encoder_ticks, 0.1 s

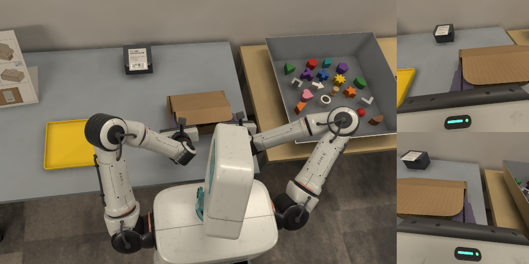R joints 131 37 -129 141 -137 73 120, 488 -151 107, 83 1 -56, -2 -100 -6, 2. L joints 140 7 -129 131 -122 66 137, 484 58 108, 82 1 -57, 5 -100 5, 2. Torso joints 200. Base. Camera -154 149 1250, 44 -14 -89, -15 -99 8
3534,2464,584,3654,486,2874,3412,2,3639,2123,584,3538,662,2803,3610,2,200,0,0,2048

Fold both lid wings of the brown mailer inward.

3534,2466,585,3652,487,2871,3409,15,3636,2121,583,3540,654,2807,3620,17,199,0,0,2048
